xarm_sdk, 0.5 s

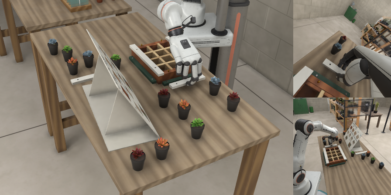R 221 622 43, 0 0 -100, -38 93 1, 23, tips 22 42 177, 34 86 178, 9 86 178, -14 57 88, -30 57 79. Base. Camera 580 1884 914, -11 -79 -60, -99 13 1
arm.set_servo_cartesian([220.9, 622.2, 43.3, 179.7, 0.0, -157.9])
arm.set_gripper_position(141)
arm.move_thumb(21.8, 42.3, 176.7)
arm.move_index(34.2, 86.5, 177.9)
arm.move_middle(9.4, 85.9, 177.8)
arm.move_ring(-13.7, 57.3, 88.4)
arm.move_little(-29.7, 56.8, 79.0)
base.move(0.0, 0.0, 0.0)

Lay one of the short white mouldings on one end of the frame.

arm.set_servo_cartesian([245.9, 549.1, 121.3, 179.7, 0.0, -158.0])
arm.set_gripper_position(49)
arm.move_thumb(22.8, 61.1, 171.7)
arm.move_index(32.8, 78.2, 175.6)
arm.move_middle(8.8, 77.1, 174.1)
arm.move_ring(-14.6, 58.9, 80.6)
arm.move_little(-30.1, 58.8, 73.0)
base.move(-0.1, -0.1, 0.0)
